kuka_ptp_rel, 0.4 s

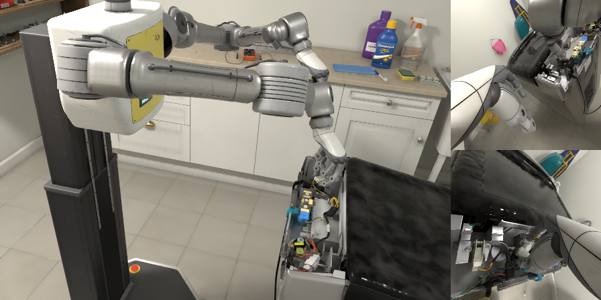R joints 92 13 -98 88 75 -90 129, 611 72 82, -22 -6 -97, 78 -60 -14, 15, tips 16 35 134, 24 69 135, -1 64 135, -11 46 60. L joints 21 71 -12 133 69 -73 23, 539 328 219, 0 0 -100, -86 51 0, 16, tips 16 -28 122, 17 -73 124, 7 -47 80, -11 -44 71. Torso joints 825. Base. Camera 522 -879 700, -18 84 -51, 97 23 5

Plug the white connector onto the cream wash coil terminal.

R: PTP_REL {A1 0.08, A2 4.84, A3 -4.36, A4 11.91, A5 -12.30, A6 7.37, A7 -1.26}
R: GRIP(0.6)
R: SET_index({index_x 0.0, index_y -2.1, index_z 0.1})
L: PTP_REL {A1 -0.33, A2 -0.19, A3 -0.07, A4 -0.04, A5 -0.34, A6 0.16, A7 -0.15}
L: GRIP(16.1)
SET_torso({t1 2.7})
